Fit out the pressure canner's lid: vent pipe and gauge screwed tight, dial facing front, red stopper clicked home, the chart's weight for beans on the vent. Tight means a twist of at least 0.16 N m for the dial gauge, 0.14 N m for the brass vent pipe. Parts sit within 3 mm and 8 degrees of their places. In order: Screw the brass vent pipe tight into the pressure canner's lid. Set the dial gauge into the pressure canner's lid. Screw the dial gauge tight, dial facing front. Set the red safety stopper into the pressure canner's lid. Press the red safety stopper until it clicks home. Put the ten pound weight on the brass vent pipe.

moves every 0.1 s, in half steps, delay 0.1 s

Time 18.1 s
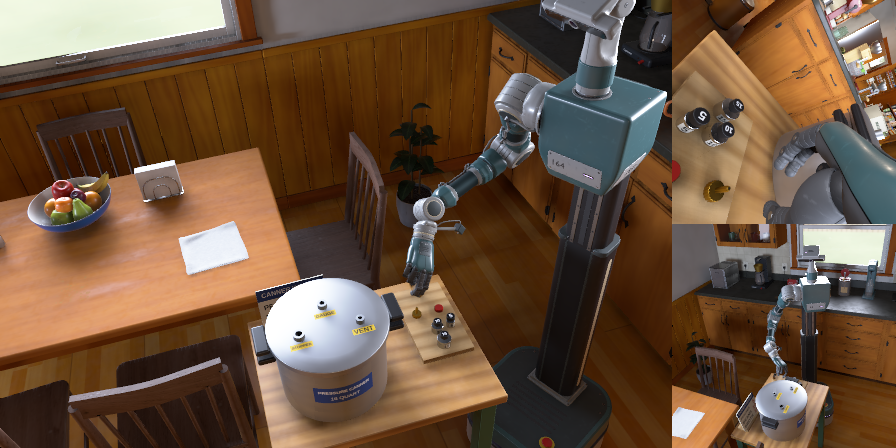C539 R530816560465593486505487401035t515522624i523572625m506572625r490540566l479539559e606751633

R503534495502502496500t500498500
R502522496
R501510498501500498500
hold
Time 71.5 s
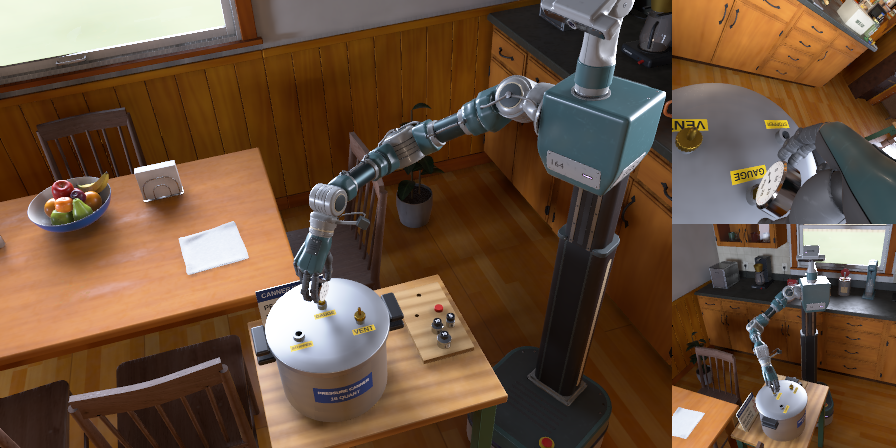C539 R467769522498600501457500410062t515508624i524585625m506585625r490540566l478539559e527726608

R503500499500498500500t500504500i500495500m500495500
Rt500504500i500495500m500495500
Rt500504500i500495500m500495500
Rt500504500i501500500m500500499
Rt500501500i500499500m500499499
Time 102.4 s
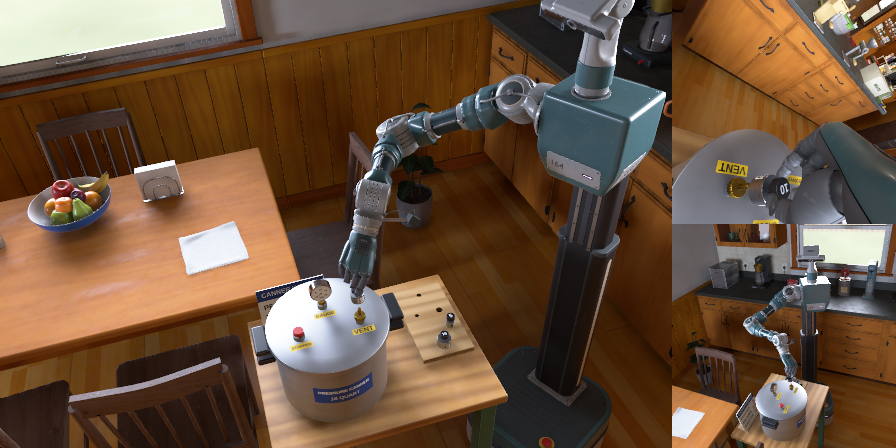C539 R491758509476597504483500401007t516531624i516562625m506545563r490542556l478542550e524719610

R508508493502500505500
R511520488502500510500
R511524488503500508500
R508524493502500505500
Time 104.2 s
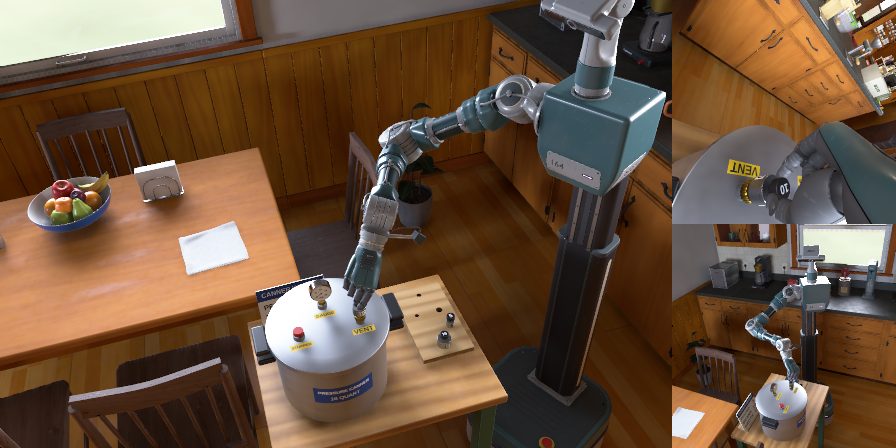C539 R492768507471596505484501401007t516531624i516562625m506545563r490542556l478542550e526723608

R504500500
R504502500t502515495i502486495r500501500
Rt501505499i501495499r500501500
R503498499t500499500i500501500r500499500
R503494499t500499500i500501500r500499500
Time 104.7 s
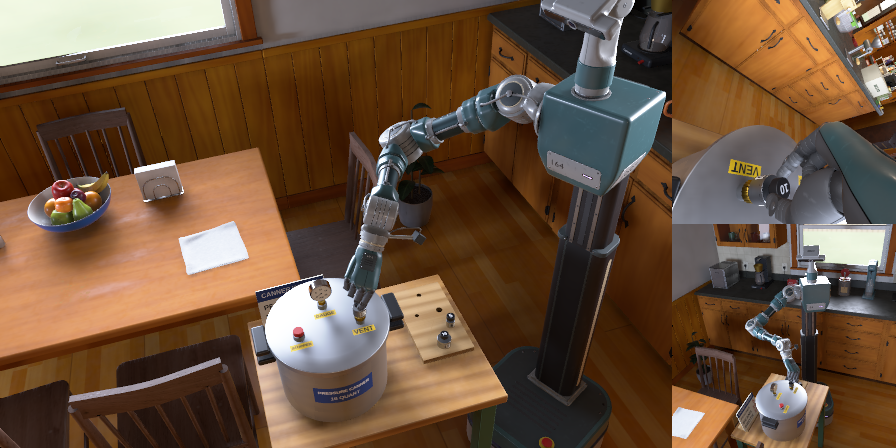C539 R492768507471596505484500401008t516530624i516563625m506545563r490543556l478542550e526723608

R503490499t500498500i500502500
R503476499t500498500i500502500
R505458503t500494500i500506500m500500502r500500501l500499501
R520440513t499489500i499511500m500499506r500499502l500499503
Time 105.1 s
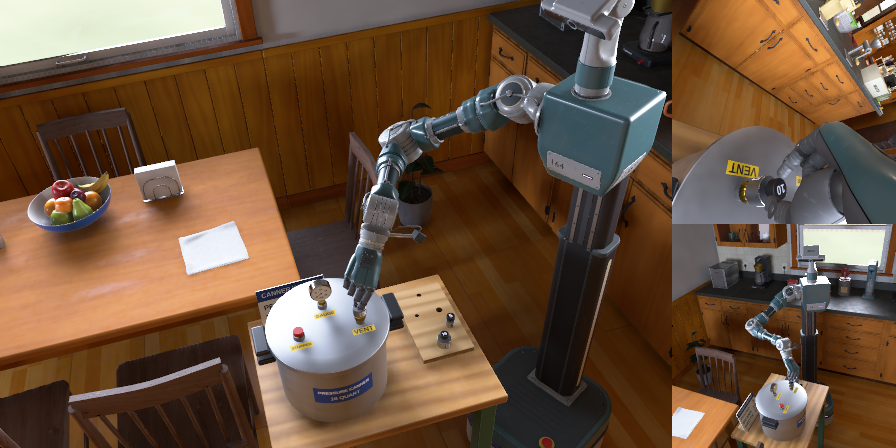C539 R492765506471596505484500401012t516528624i516565625m506545563r490542556l478542550e525722608

R538432527t499487500i499513500m500498507r500499506l501497504
R556434539m500499507r500499505l501498505
R565442548i500505500m500500505e503458551
R568452547t500498500m500500504r500500502e504456552
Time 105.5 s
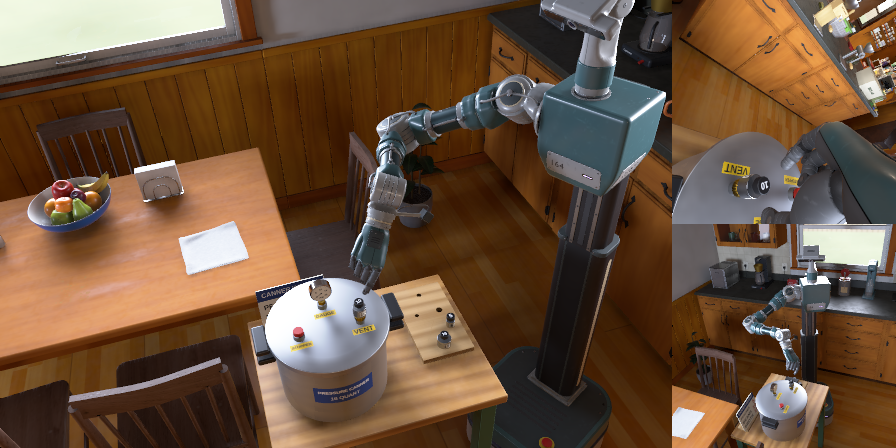C539 R500751513471595505484500401031t515515624i515579625m506543571r490541562l479539556e525715616

R561458543m500500502r500500502l500500502
R549468532r500500502
R532478521r500500502l500500502
R518490509r500500502
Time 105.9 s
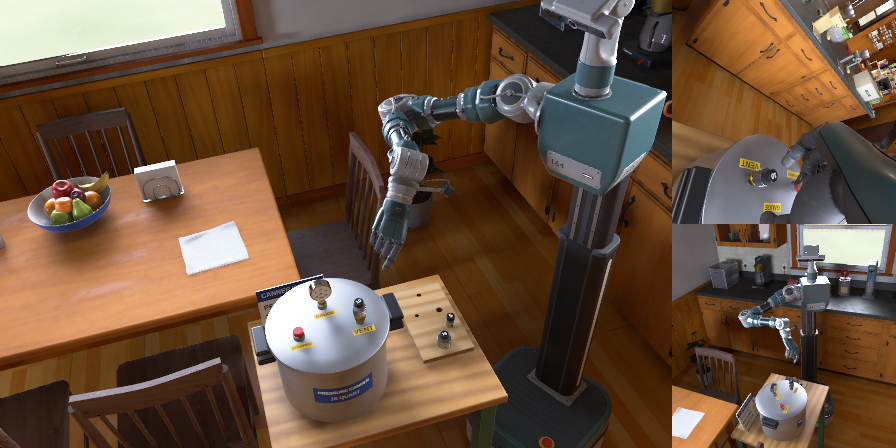C539 R511743521471595505483500401033t515514624i515580625m506543574r490541564l478539558e526708624

R508496502l501500502
hold
hold
hold
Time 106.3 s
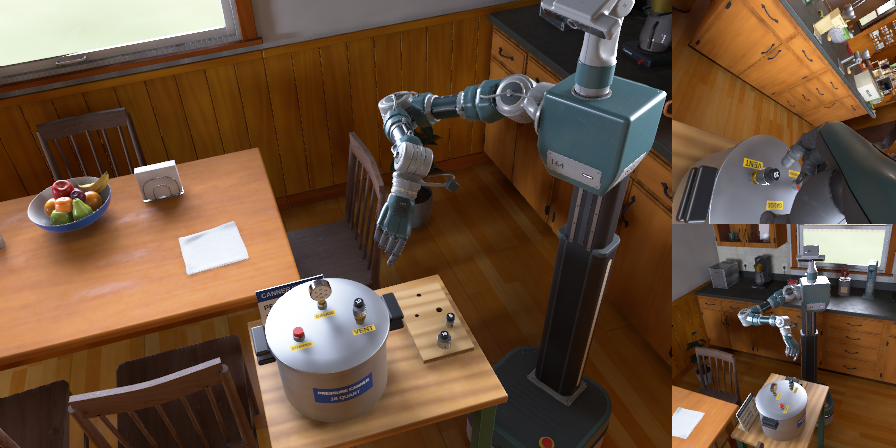C539 R512743521471596505483500401033t515514624i515580625m506543574r490541566l479539560e526708624

hold
hold
hold
hold
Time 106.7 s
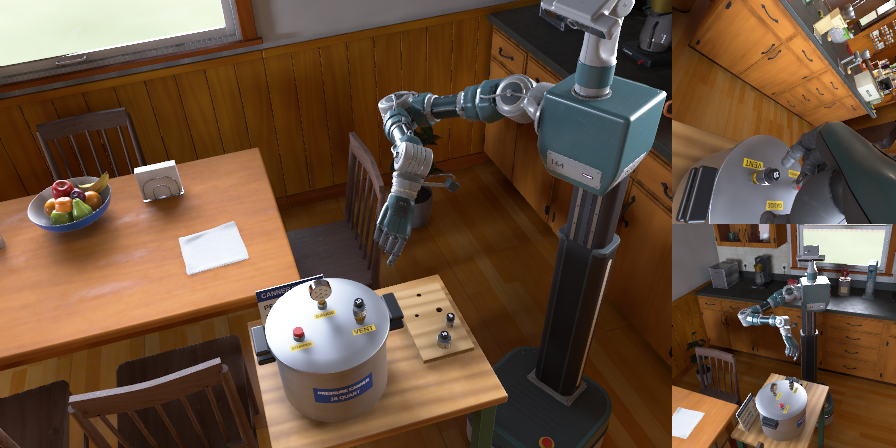C539 R512743521471596505483500401033t515514624i515580625m506543574r490541566l479539560e526708624

hold
hold
hold
hold
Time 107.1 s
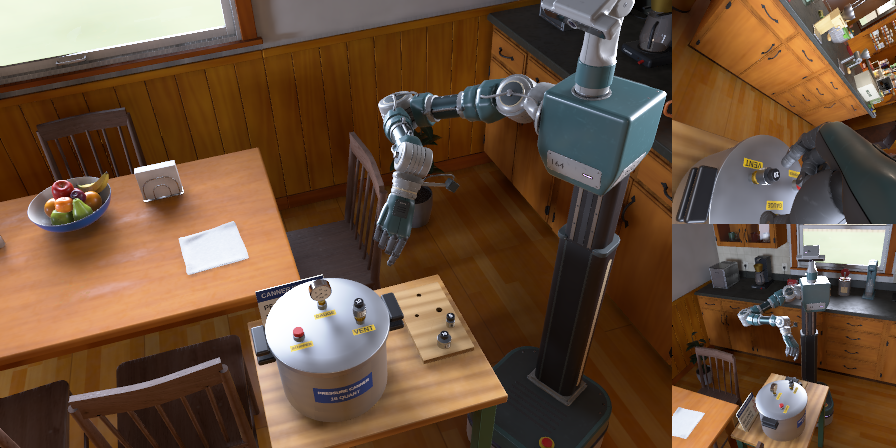C539 R512743521471596505483500401033t515514624i515580625m506543574r490541566l479539560e526708624

done
